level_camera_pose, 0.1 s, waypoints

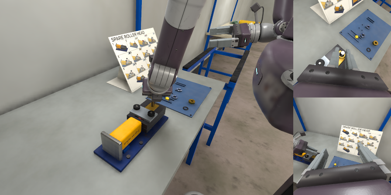R 273 131 668, -92 22 32, 26 -25 93, 94. L 47 327 530, -2 72 70, 100 0 2, 21. Base. Camera 448, 3 54 84, 100 -6 0
R568533417408522532526475593094 L512582382498572570600500502021 B500500500

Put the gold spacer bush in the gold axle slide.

R568533417408521532526475593094 L512584382499572570600500501012 B500501500
